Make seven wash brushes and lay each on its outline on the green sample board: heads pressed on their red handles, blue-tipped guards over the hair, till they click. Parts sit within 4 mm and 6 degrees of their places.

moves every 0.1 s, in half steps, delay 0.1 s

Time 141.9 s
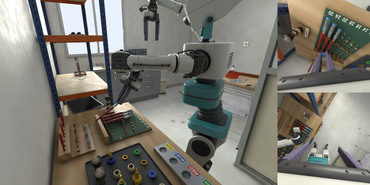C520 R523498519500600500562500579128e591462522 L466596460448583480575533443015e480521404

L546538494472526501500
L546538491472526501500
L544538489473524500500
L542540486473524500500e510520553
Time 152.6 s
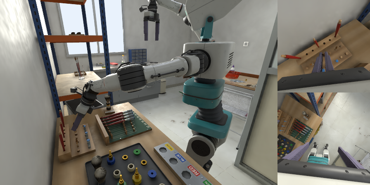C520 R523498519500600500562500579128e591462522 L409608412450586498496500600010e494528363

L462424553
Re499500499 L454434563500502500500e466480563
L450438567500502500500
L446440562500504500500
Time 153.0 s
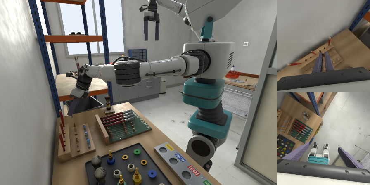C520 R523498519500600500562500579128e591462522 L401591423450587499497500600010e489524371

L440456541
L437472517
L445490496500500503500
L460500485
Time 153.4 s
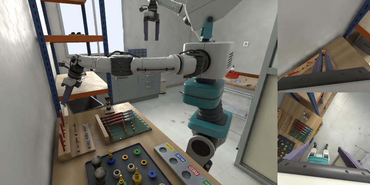C520 R523498519500600500562500579128e591462521 L389581432451587500499500600010e483522388

L478502488
hold
hold
hold
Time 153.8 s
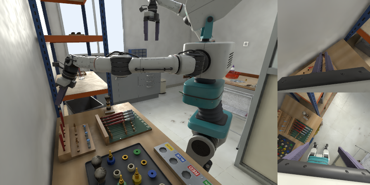C520 R523498519500600500562500579128e591462521 L383580430450587500499500600010e482522392

hold
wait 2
L500510500
L500520500
L500522500
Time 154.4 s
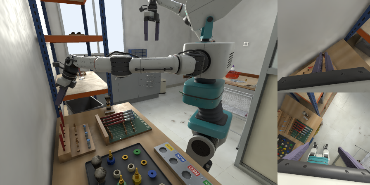C520 R523498519500600500562500579128e591462522 L383581430450587500499500600010e482523392

L500516500
L500512500
L500512500
L500514500
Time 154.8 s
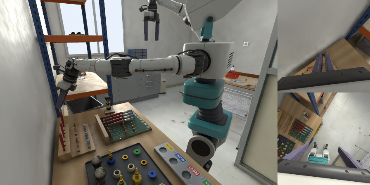C520 R523498519500600500562500579128e591462522 L383585430450587500499500600010e482524392

L500514500
L501512499
hold
hold
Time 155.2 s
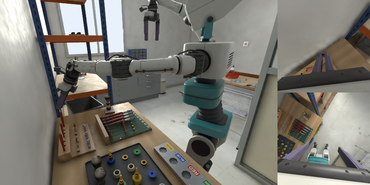C520 R523498519500600500562500579128e591462522 L383587430450586500499500600010e482525391

L500516497499500496500
L502526496
L503530494500500494500
L502532493499500493500
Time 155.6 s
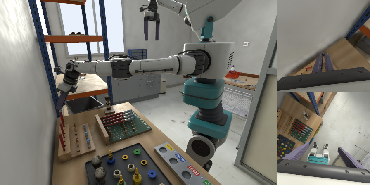C520 R523498519500600500562500579128e591462522 L384588430450587500499499600010e482526392

L503530494
hold
hold
hold
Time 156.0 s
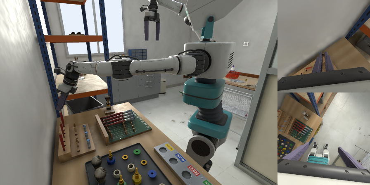C520 R523498519500600500562500579128e591462522 L383589430450587500499499600011e481526392

L502518496499500496500
L501508499499500499500e499494499
L500504500e500492500
L500500500500500500510
L500500500499500501509
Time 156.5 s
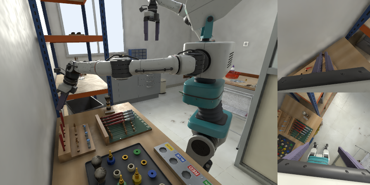C520 R523498519500600500562500579128e591462522 L383588430450587500499499600011e482525392

hold
hold
hold
hold
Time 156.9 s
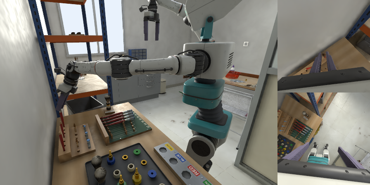C520 R523498519500600500562500579128e591462521 L383588430450586499499500600020e482525391

hold
hold
L516500499
L535500500
L558500496
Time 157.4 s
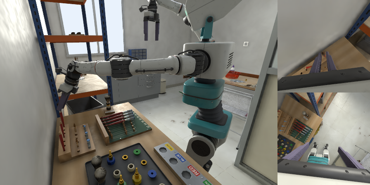C520 R522498519500600500562500579128e591462521 L386588430450586499499500600020e482525390

L575504491501500501500
L582510471501498504500
L580516452500498508500
L572520437499498511500
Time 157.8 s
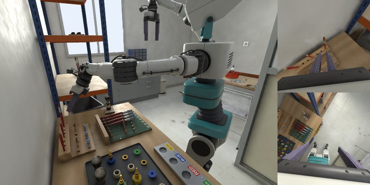C520 R523498519500600500562500579128e591462522 L402590426447585499498500600020e487525374

L569522430501498513500
L566524427501498513500
L565524425499498514500
L564524428499498514500
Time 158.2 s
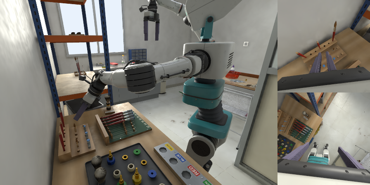C520 R523498519500600500562500579128e591462522 L417594410438579498497500600020e500526354

L563524429498498513500
L556532436499498511500e563496454
Re501500501 L545542448500498508500e548500467
L527542470500500506500
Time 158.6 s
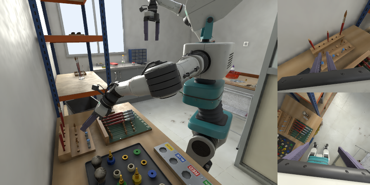C520 R523499519500600500562500579128e591462521 L430601396431572497496500600020e515525341

L510534491
L503524497
hold
L500500500
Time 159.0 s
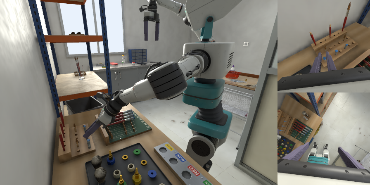C520 R522499519500600500562500579128e591462522 L432607393429570497496500600020e518525340

hold
hold
L500510500
L500522500
L500536500
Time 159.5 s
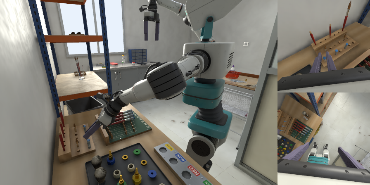C520 R523498519500600500562500579128e591462522 L433608393429571497496500600020e517525340

L500542500
L500538500
L500526500
L500516500
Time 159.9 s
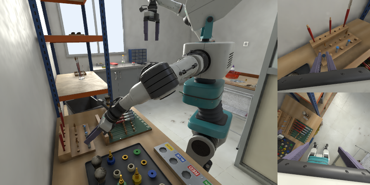C520 R523498519500600500562500579128e591462522 L432616393429571497496500600020e513526342

L500508500
hold
hold
L500500500500500500480
hold
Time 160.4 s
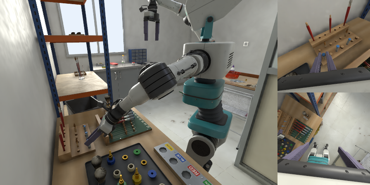C520 R523498519500600500562500579128e591462522 L432618393429571497496500600020e512526343

hold
hold
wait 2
L500484500
L500464500
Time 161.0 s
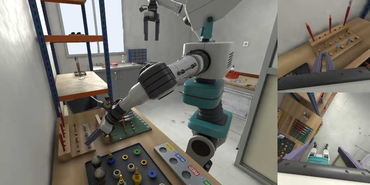C520 R523498519500600500562500579128e591462522 L432618393429571497496500600014e512526343

L500438500
L497420503
L485416516
L469420534
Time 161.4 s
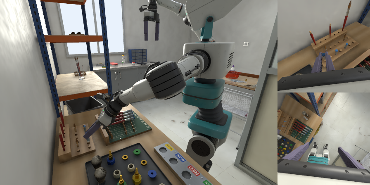C520 R523498519500600500562500579128e591462522 L432605393429571497496500600014e518525339

L451434550500500503500
L442446558
L439450564498502504500
L437450565
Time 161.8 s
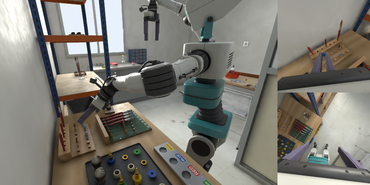C520 R523498519500600500562500579128e591462522 L423591403429570497496500600014e511525344

L439452564501502504500
L439452564501502504500
Re500500500 L439450564e450488558
L440452562500502503500e453484564
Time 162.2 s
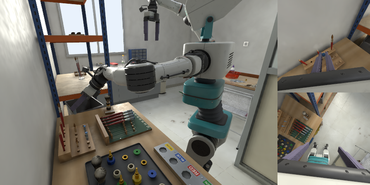C520 R523498519500600500562500579128e591462522 L409580417427568498498500600014e499526356

L438452559500502506500e460486560
L438458551
L435470532
L436482512500502503500
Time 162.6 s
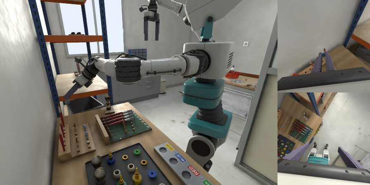C520 R523498519500600500562500579128e591462522 L396570430426567499498500600014e489522370

L448494493
L464502484
L482502489
hold
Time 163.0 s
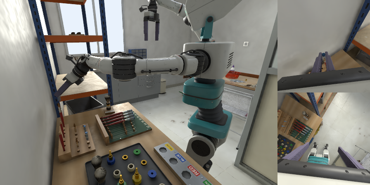C520 R523498519500600500562500579128e591462522 L384568430425566499499500600014e486522376

L500500500
hold
hold
L500510500
L500518500
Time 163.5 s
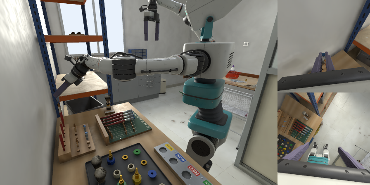C520 R523498519500600500562500579128e591462522 L383568430425566499499500600014e486522376

L500524500
L500528500
L500528500
L500522500
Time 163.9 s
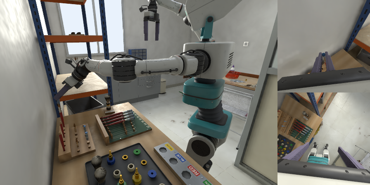C520 R523498519500600500562500579128e591462522 L383573430425566499499500600014e486524376

L500518500
L500516500
L500512500
L500510500
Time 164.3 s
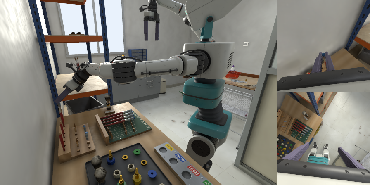C520 R523498519500600500562500579128e591462522 L383577430425566499499500600014e486525377

L500508500
hold
hold
hold
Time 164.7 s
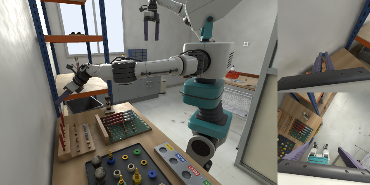C520 R523498519500600500562500579128e591462522 L383579430425566499499500600014e486526377

L497504500500500494500
L496510498500500492500
L497514500500500492500e494492511
L497516500500500492500
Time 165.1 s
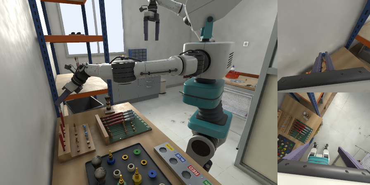C520 R523498519500600500562500579128e591462522 L383580430428569499499500600014e486526378

L499518499
L502524496499500496500
L503526494
hold
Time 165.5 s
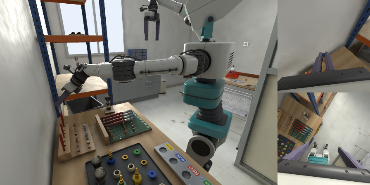C520 R523498519500600500562500579128e591462522 L383581430429571500499500600014e485525380

hold
L500508497500500497500
L500490500499502499500
L497460503500514500500
L500430503500524500500
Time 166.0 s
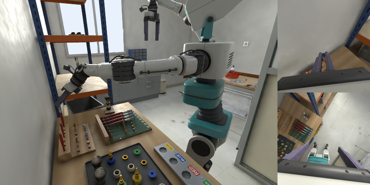C520 R522499519500600500562500579128e591462522 L383581430429571500500500600014e485525379

L504418502500532500500
L507418505500536500500
L516432512500538500500
L530452518500538500500
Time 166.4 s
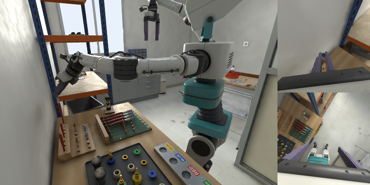C520 R523498519500600500562500579128e591462522 L383564430431571516522500597014e488521373

L541474528496538501500
L547490533490536501500
L546500539483534499500
L542506540476530497500e495486513
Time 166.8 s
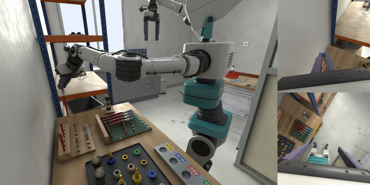C520 R523498519500600500562500579128e591462522 L391557436438572532549504587014e491521367

L540510542475528499500
L541512539473526500500
L542516537470526500500
L544518536470526500500
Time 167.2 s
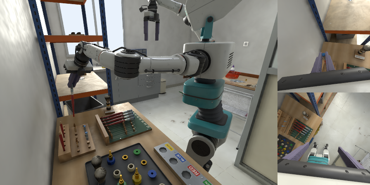C520 R523498519500600500562500579128e591462522 L401559445445578531566518572014e489518371

L545522535470524500500
L545524532472524499500
L548524532472524499500
L548526529472526501500
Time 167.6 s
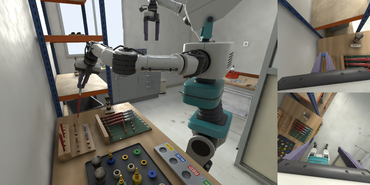C520 R523498519500600500562500579128e591462522 L411564453450584522579533552014e487517376

L551528527472526501500
L554532524472524499500e493488525
L556532523472524499500
L556532520470526500500
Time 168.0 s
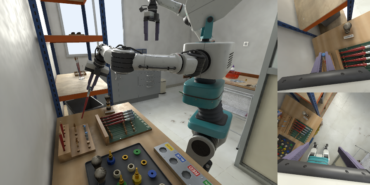C520 R523498519500600500562500579128e591462522 L422570458453587513586542528014e485516382

L556536514470526500500
L557536513472524501500
L559536509473524500500
L559538506472526499500
